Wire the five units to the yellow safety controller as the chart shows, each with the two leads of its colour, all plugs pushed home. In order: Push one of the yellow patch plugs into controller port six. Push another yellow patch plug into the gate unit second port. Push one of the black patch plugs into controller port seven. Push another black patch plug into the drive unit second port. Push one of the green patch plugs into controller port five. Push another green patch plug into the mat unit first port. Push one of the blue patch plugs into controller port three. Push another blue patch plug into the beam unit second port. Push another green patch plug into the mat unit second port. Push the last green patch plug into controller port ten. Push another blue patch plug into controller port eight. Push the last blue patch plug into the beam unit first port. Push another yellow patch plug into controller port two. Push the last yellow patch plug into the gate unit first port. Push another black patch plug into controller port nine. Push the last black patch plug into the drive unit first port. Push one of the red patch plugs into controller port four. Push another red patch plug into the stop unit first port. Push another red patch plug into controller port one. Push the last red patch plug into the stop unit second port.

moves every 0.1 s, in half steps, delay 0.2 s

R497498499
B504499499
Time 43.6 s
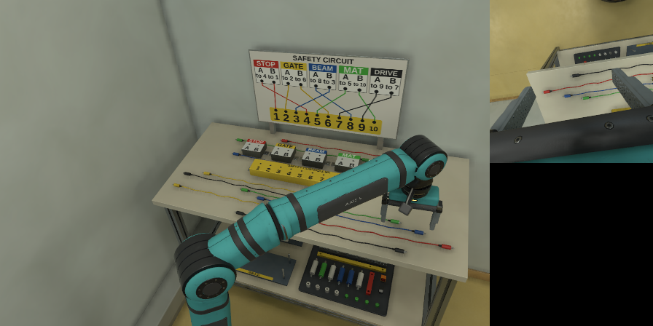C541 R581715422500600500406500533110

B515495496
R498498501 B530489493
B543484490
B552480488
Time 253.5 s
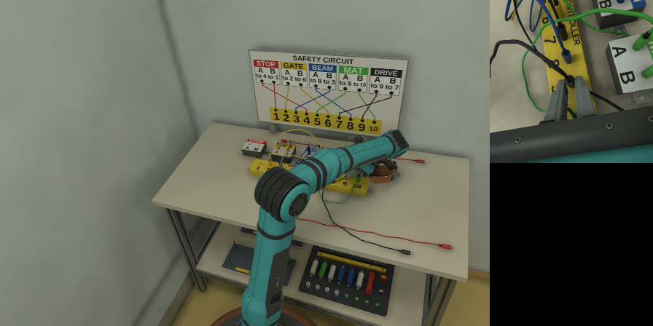C541 R565771532441577526539500592012

R497508499
hold
hold
hold
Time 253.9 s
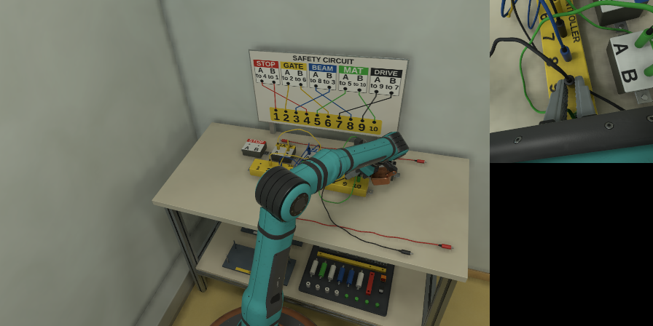C541 R565773532441577526539500592012

R497510499
R496518500
R496522500
R496524500
hold
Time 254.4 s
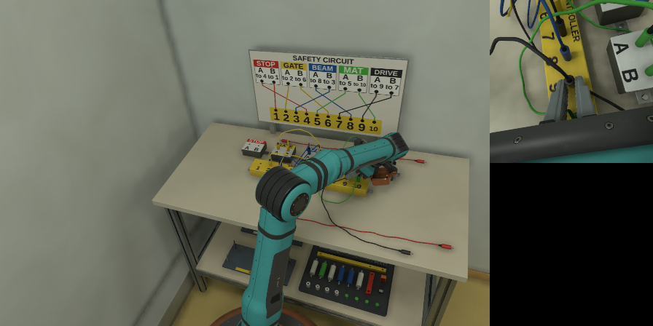C541 R565773532441576526539499592012

hold
R496518502
hold
hold
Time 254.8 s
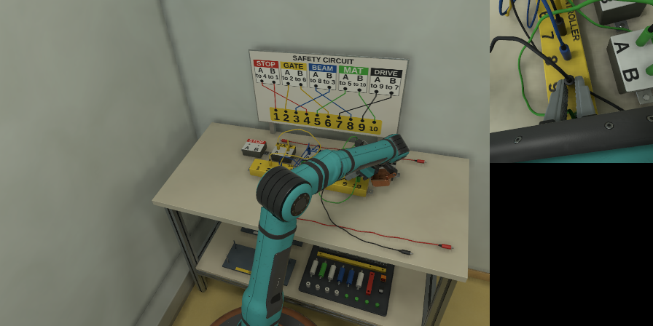C541 R565774532440575526539499592012

R496514502
R496508500
R496490500
R496470500
R496452500
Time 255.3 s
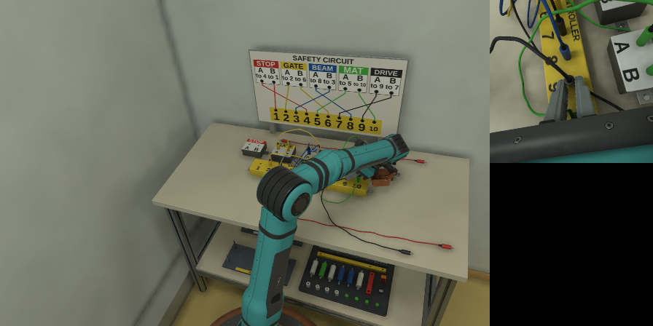C541 R565774532440575526539500592012

R496436500
R497444499
R497462499
R497478499
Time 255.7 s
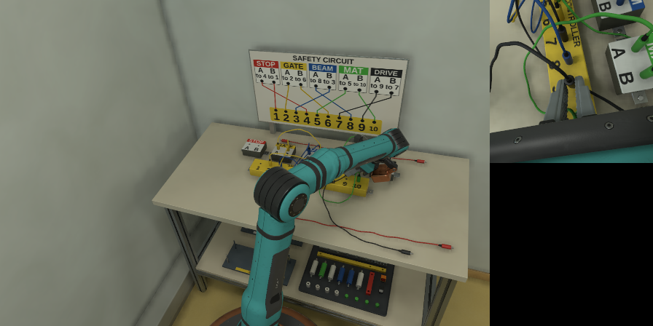C541 R565769532441577525539500592012

R497488499
hold
hold
hold
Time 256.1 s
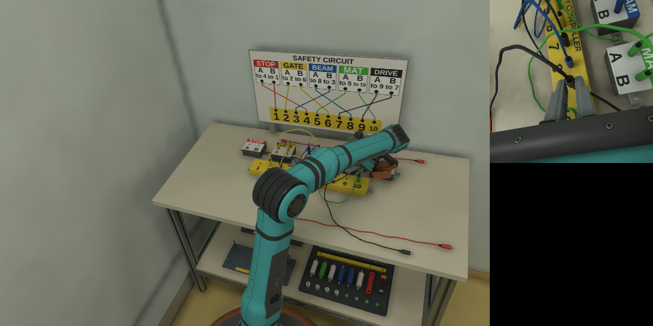C541 R565765532441577525539500592012

R497514499
R497530499
R497538499
R497536499
R499528498
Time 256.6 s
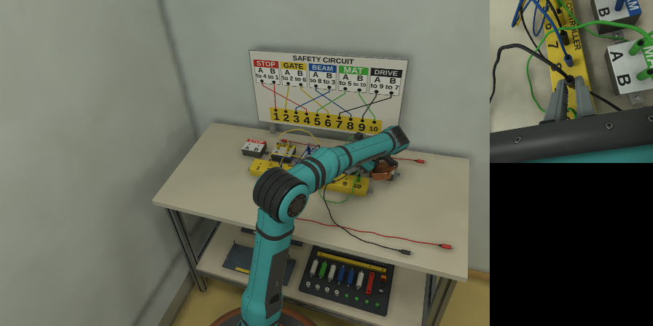C541 R565767532441577526539500592012

R499522498
R500516500
R497512499
hold
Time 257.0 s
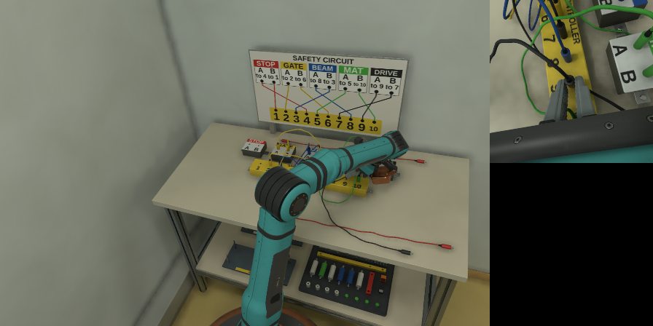C541 R565772532441577526539500592012

hold
hold
R498512501
R498518501
R498524501
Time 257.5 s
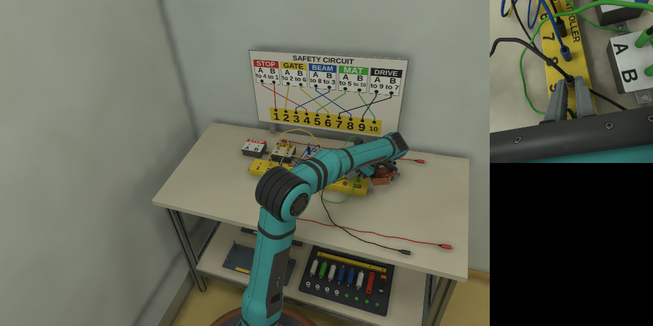C541 R565773532441576526539500592012

R498524501
hold
hold
hold
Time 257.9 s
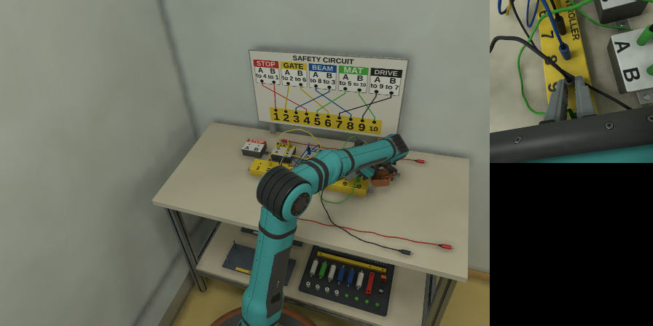C541 R565774532440576526539500592013

R496506500
R496498500498500496510
R496496500498500496508
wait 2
R499492498
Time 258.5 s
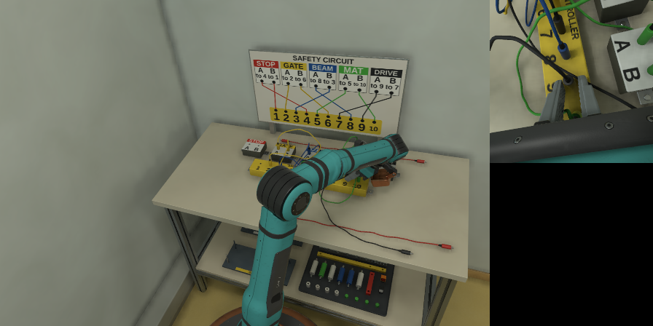C541 R565775532441576525539500592021

R499492498
R502486499
R507472495
R512454493
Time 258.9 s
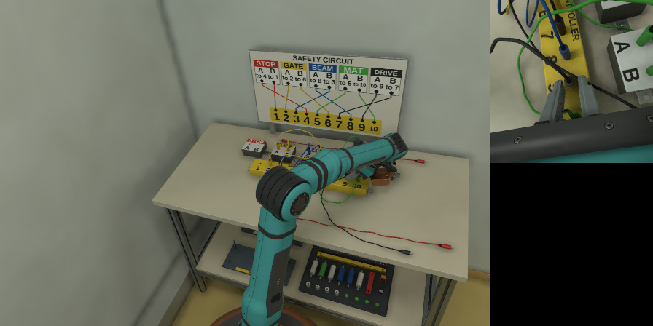C541 R565774532441577525539500592021

R518434490
R519420490
R516410491
R512406493
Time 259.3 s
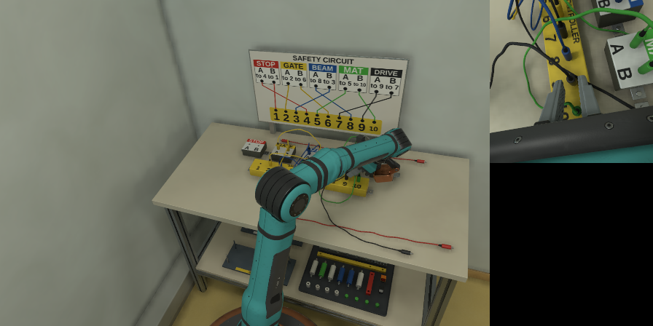C541 R566769531441577525539500592020

R506412484498500494500
R504420470494498487500
R506440439487498471500
R511460404480496454500
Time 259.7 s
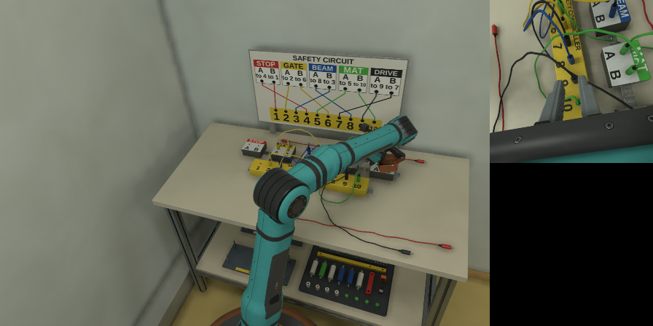C541 R569755530442577525539500592020

R517478369475494437500
R520488344470492424500
R523494329468490416500
R524496323467490410500
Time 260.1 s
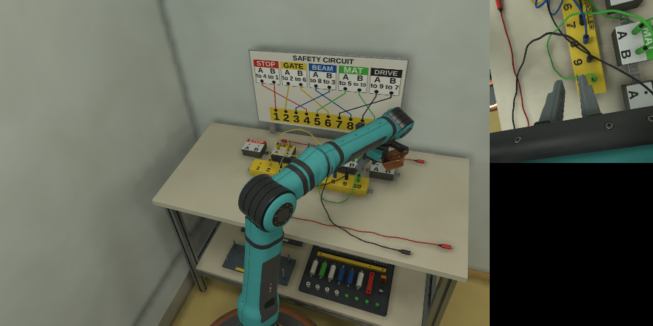C541 R571748515462591516537500593020

R526498321467490408500
R526502322468490407500
R526518323467490408500
R525536327468490407500
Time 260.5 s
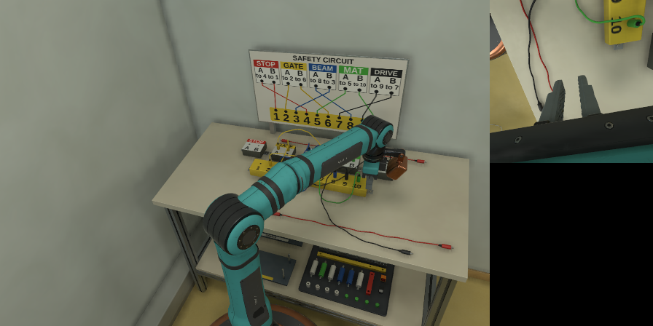C541 R575748492500600501533499594020

R522560343471490411500
R517580369475490415500
R510594409481490431500
R503600447486492446500
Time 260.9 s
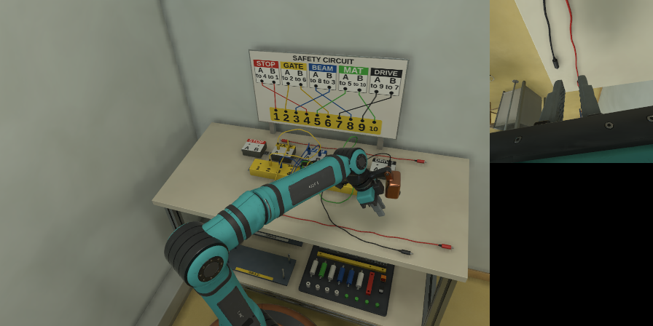C541 R580754463551585485529500596020

R499592475490494465500
R497580490
R498556494
R499536496
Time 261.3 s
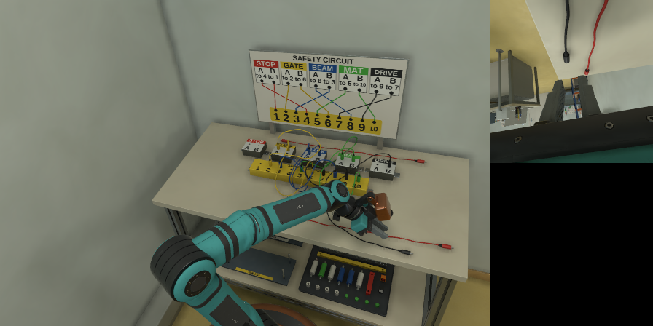C541 R581768454573566481525500597020

hold
hold
hold
hold
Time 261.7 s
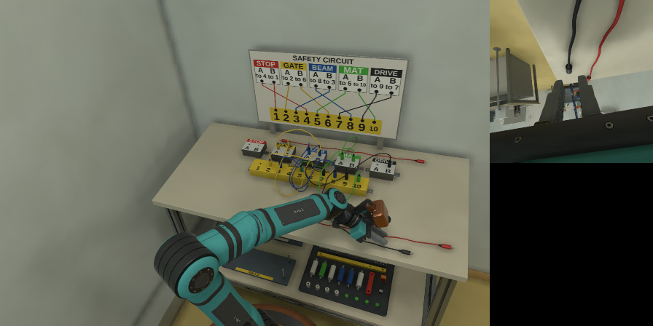C541 R581774453574564481525500597020

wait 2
R503498497500504500500
R509500496500510500500
R527506491500518500500
R544516486502526499500
R560530478500524500500
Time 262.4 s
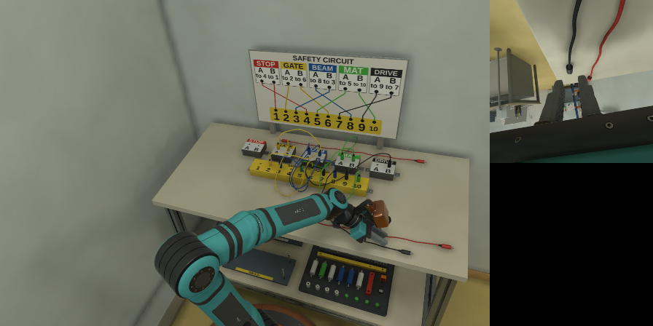C541 R581774453574564480526500597020

R567542473500520500500
R565546473
R555546476
R538532482
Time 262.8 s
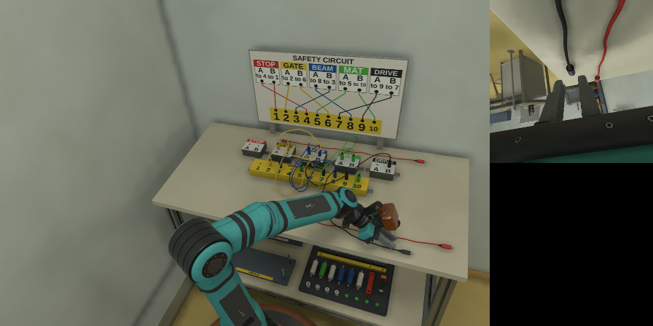C541 R588777451571565472536500593020

R523520488
hold
hold
R499500498
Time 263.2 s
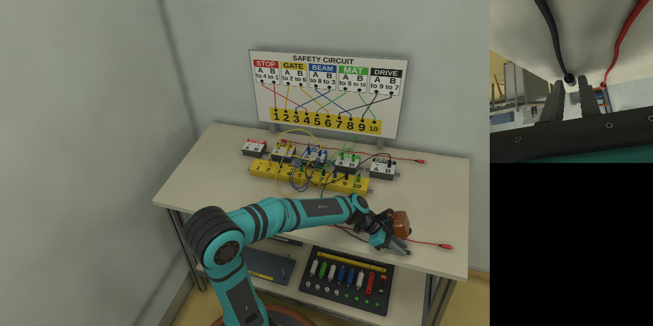C541 R596785448570565470540500592020

hold
hold
hold
R499498498500500500479
hold
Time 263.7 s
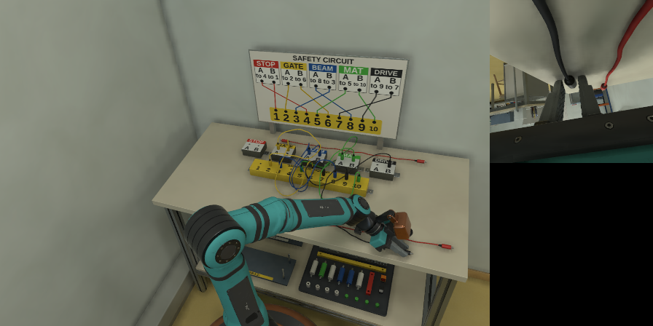C541 R597785447570565469540500592020

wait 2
R497496499
R496494500
R490490502
R480478509
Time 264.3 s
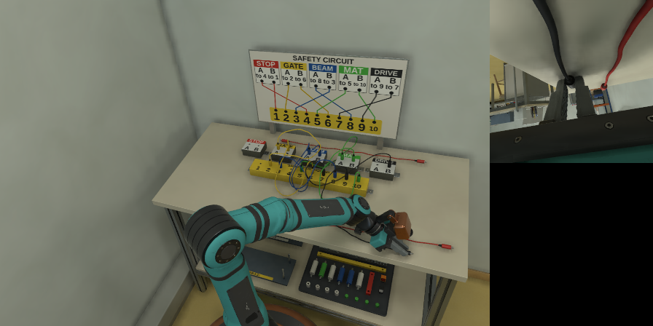C541 R597785447570565469540500592012

R469464514
R459448516
R455436517
R461424515502500499500
